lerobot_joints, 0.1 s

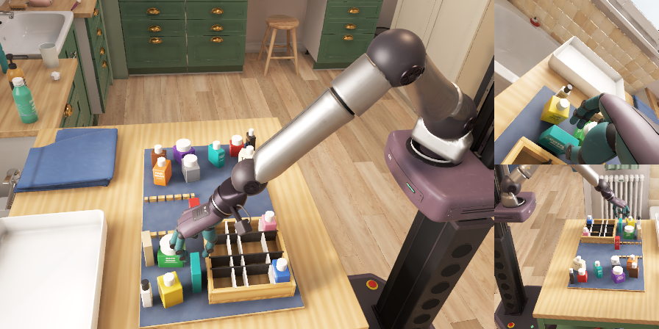R joints -25 55 -18 85 28 6 -7, 678 133 118, 1 0 -100, 100 0 1, 30, tips 15 24 124, 24 69 125, 6 69 125, -10 41 66, -21 39 60. Torso joints 811. Base. Camera 707 745 872, -17 -76 -63, -98 17 6
{"j1.pos": -25.1, "j2.pos": 54.6, "j3.pos": -17.7, "j4.pos": 85.3, "j5.pos": 27.8, "j6.pos": 5.5, "j7.pos": -7.5, "grip.pos": 31, "thumb_x.pos": 14.8, "thumb_y.pos": 24.4, "thumb_z.pos": 124.3, "index_x.pos": 23.7, "index_y.pos": 68.5, "index_z.pos": 125.0, "middle_x.pos": 6.4, "middle_y.pos": 69.3, "middle_z.pos": 125.1, "ring_x.pos": -9.8, "ring_y.pos": 40.6, "ring_z.pos": 66.4, "little_x.pos": -21.4, "little_y.pos": 38.7, "little_z.pos": 59.9, "t1.pos": 810.5, "forward.pos": 0.0, "left.pos": 0.0, "turn_left.pos": 0.0}

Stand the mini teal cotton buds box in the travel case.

{"j1.pos": -24.9, "j2.pos": 55.0, "j3.pos": -17.3, "j4.pos": 85.1, "j5.pos": 27.8, "j6.pos": 5.1, "j7.pos": -7.6, "grip.pos": 31, "thumb_x.pos": 14.9, "thumb_y.pos": 24.4, "thumb_z.pos": 124.3, "index_x.pos": 23.7, "index_y.pos": 68.0, "index_z.pos": 124.9, "middle_x.pos": 6.4, "middle_y.pos": 69.1, "middle_z.pos": 125.0, "ring_x.pos": -9.8, "ring_y.pos": 40.6, "ring_z.pos": 66.4, "little_x.pos": -21.1, "little_y.pos": 39.2, "little_z.pos": 59.5, "t1.pos": 810.5, "forward.pos": -0.1, "left.pos": -0.2, "turn_left.pos": 0.0}
